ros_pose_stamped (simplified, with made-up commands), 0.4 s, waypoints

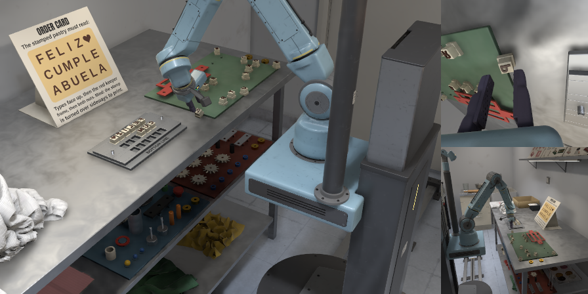R 441 80 898, -2 -40 -92, 5 91 -40, 27. Base. Camera -457 1304 1739, 46 -70 -55, -84 -54 -1
pose: {position: {x: 0.4408, y: 0.0800, z: 0.8983}, orientation: {x: -0.028, y: -0.978, z: 0.204, w: 0.006}}
gripper: {position: 0.0270}
base: {forward: 0.0000, left: 0.0000, turn_left: 0.000}

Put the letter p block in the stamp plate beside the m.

pose: {position: {x: 0.4418, y: 0.0695, z: 0.8749}, orientation: {x: -0.025, y: -0.977, z: 0.211, w: 0.016}}
